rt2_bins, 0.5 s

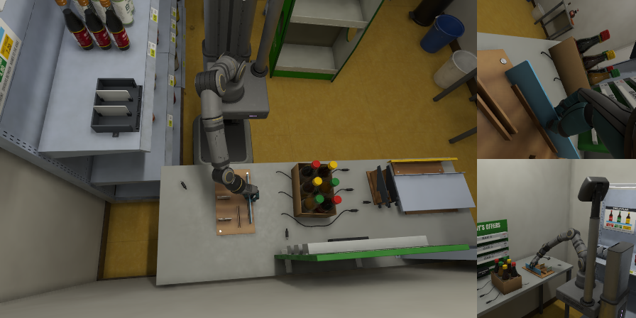R 572 60 45, 34 4 -94, 0 100 4, 0, tips 13 33 105, 18 45 106, 3 46 105. Base. Camera 782 -100 1098, -34 11 -93, 7 99 9

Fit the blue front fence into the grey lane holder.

0 127 125 166 129 130 106 253 128 128 128 128 128 128 128 128 128 128 128 128
